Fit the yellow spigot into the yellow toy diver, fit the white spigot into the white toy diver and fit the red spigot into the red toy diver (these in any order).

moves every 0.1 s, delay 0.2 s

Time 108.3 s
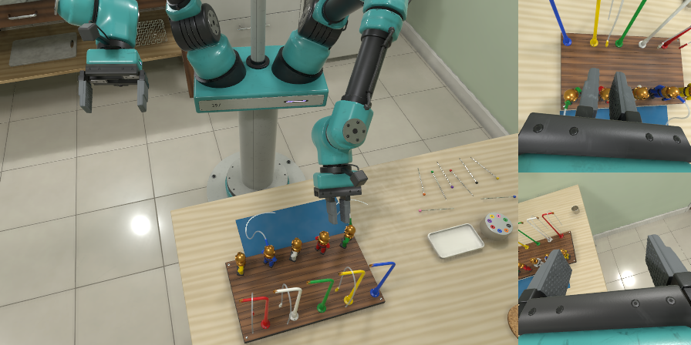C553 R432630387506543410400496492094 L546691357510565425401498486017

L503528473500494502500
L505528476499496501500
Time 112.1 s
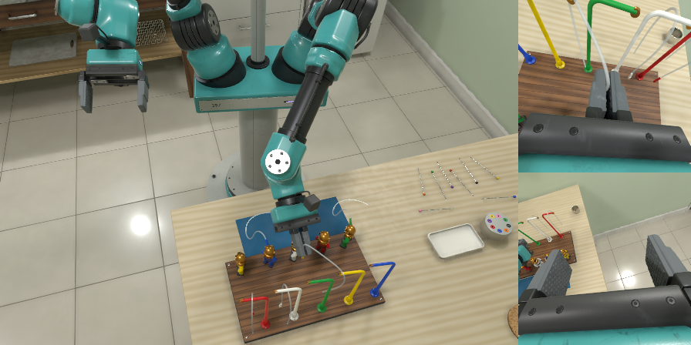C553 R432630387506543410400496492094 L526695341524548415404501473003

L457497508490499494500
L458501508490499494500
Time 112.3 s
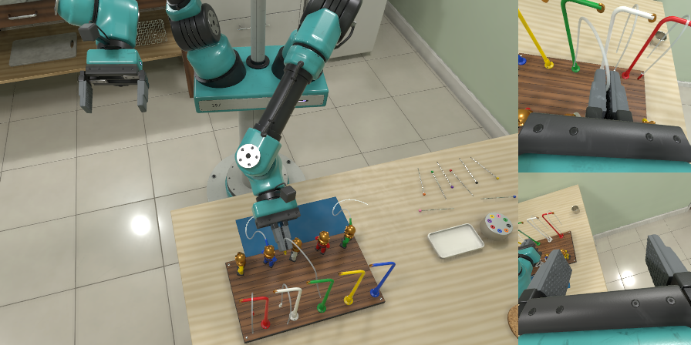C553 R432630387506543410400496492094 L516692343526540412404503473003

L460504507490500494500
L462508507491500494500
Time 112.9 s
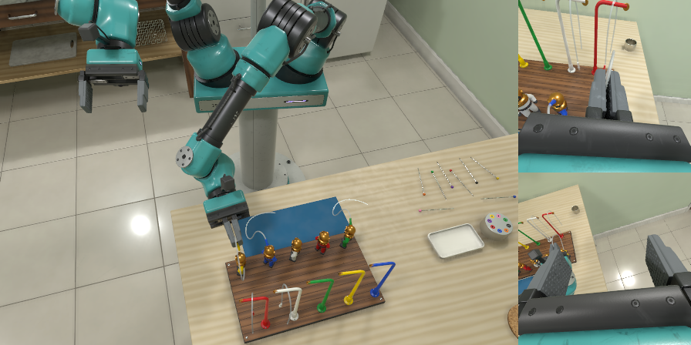C553 R432630387506543410400496492094 L487695348532515406405510470003

L493502501498500499500
L500500500
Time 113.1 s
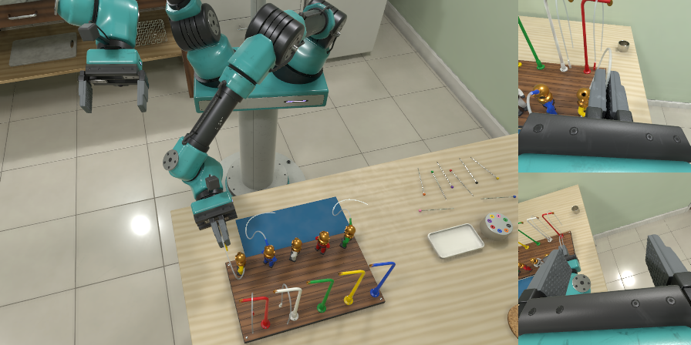C553 R432630387506543410400496492094 L481697350532508406406512469003

hold
hold
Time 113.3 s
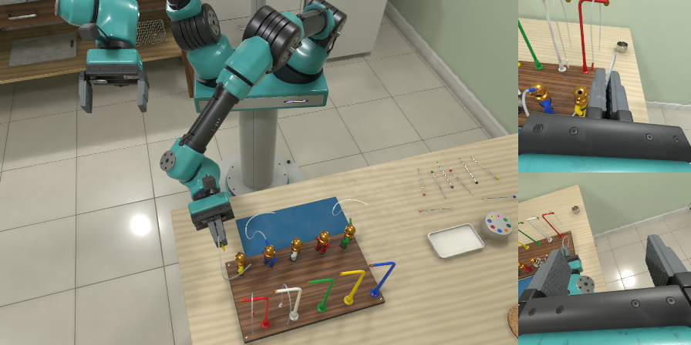C553 R432630387506543410400496492094 L480697350532507406406512469003

hold
hold
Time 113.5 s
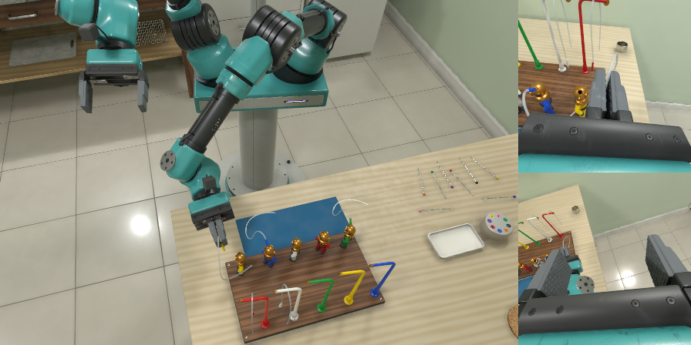C553 R432630387506543410400496492094 L480697350532507406406512469003

L509501503497500498500
L518502506494500496500
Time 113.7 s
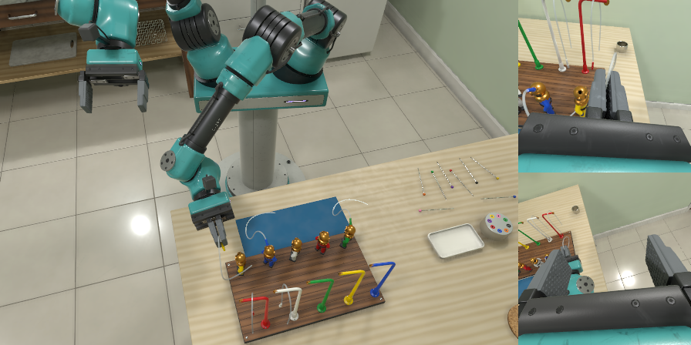C553 R432630387506543410400496492094 L480697350532507406406512469003

L518504504495500496500
L512505501496500498500
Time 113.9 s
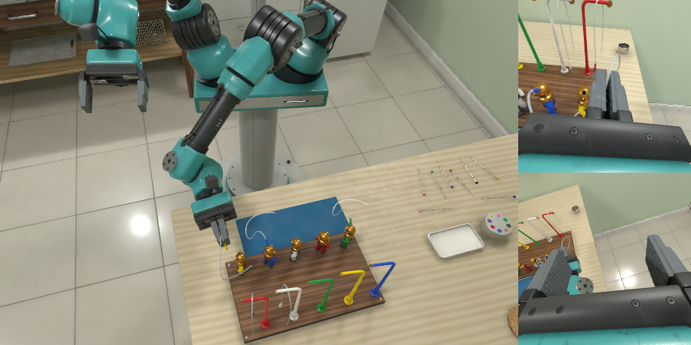C553 R432630387506543410400496492094 L482698350532505405406512469003

L508506499
L504505497
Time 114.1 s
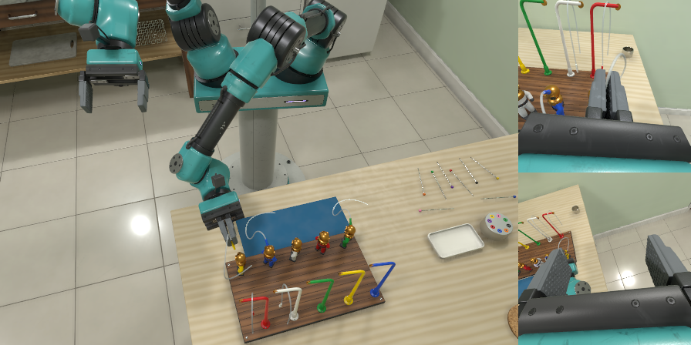C553 R432630387506543410400496492094 L486699351532500405406514468003

L502505497
L501505497
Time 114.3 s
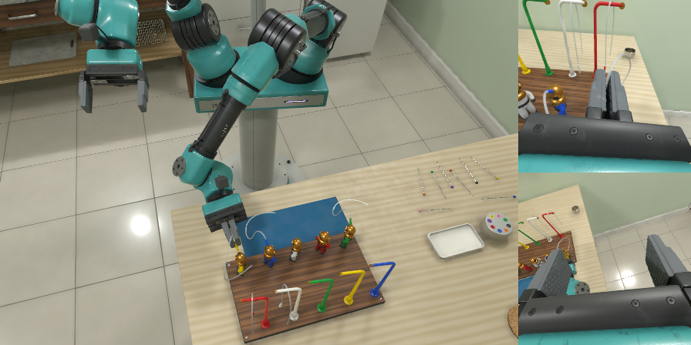C553 R432630387506543410400496492094 L488700351532499405406514468003

L501504497499500499500
L502505496
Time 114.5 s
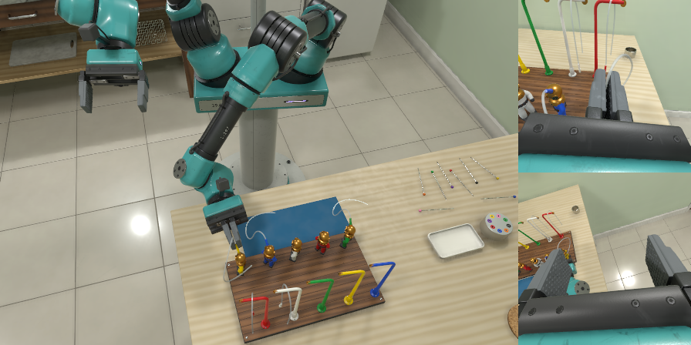C553 R432630387506543410400496492094 L488701351532499405406514468003

L502505495498500499500
L502505494
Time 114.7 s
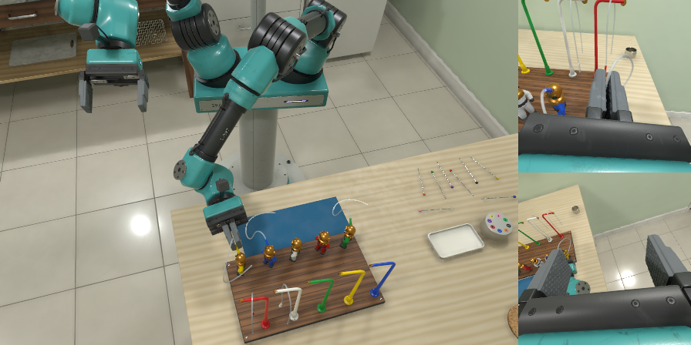C553 R432630387506543410400496492094 L488701350532498405406514468003

L503505493503500502500
L503505493507500503500
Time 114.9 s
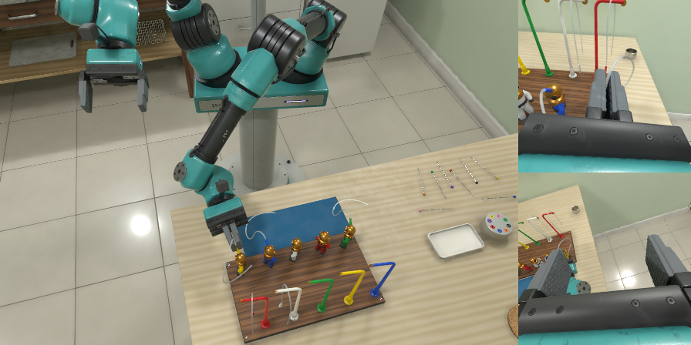C553 R432630387506543410400496492094 L488702350533495406407514467003

L502503495504500501500
L501503496499500500500
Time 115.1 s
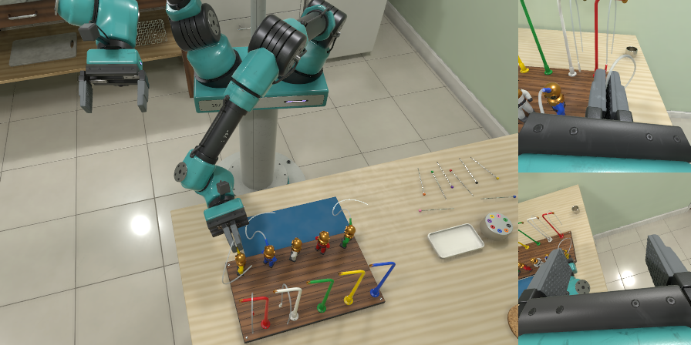C553 R432630387506543410400496492094 L489702349533499405406514468003

hold
hold
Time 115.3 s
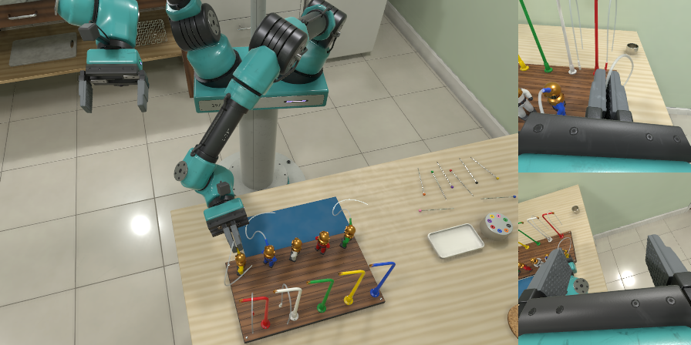C553 R432630387506543410400496492094 L489702349533501406406514468003

L501503496500501500500
hold
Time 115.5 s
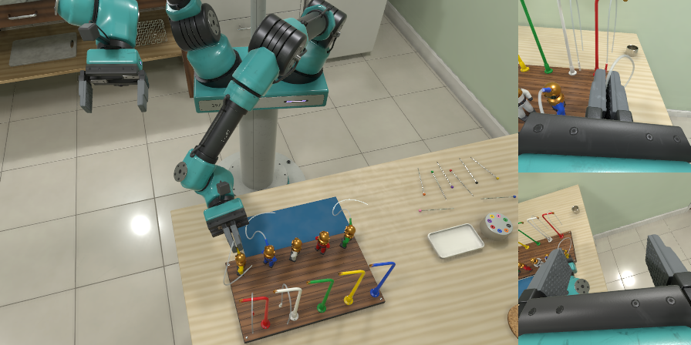C553 R432630387506543410400496492094 L489702349533500406407514467003

L501501498
L500500499
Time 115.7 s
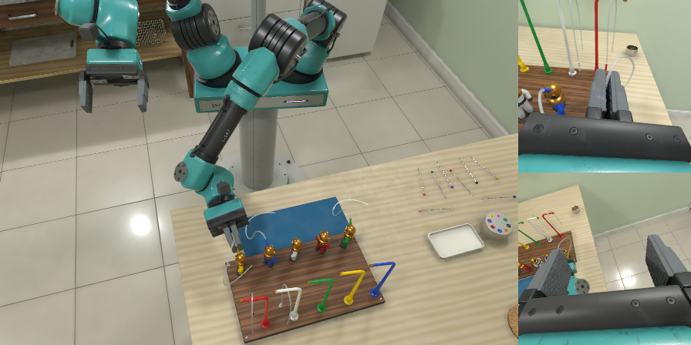C553 R432630387506543410400496492094 L489702349533499405406514468003

L500500500
hold
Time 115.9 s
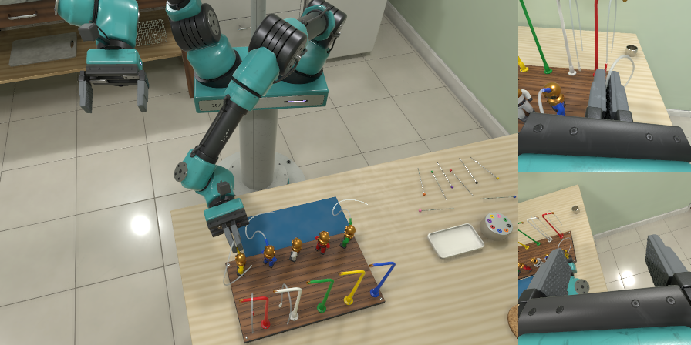C553 R432630387506543410400496492094 L489702349532500405406514468003

hold
hold
L500500500500500500514
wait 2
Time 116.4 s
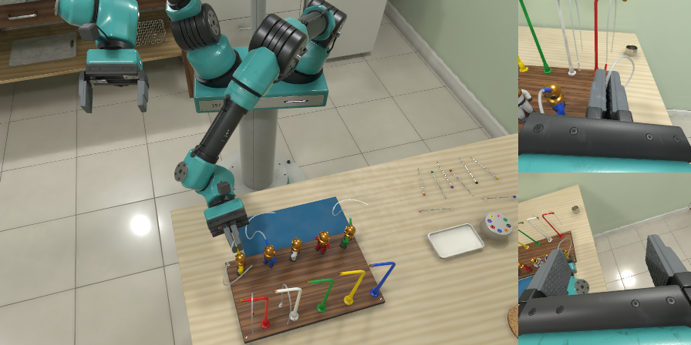C553 R432630387506543410400496492094 L489702349532500405406514468003

hold
L499499502501500500500
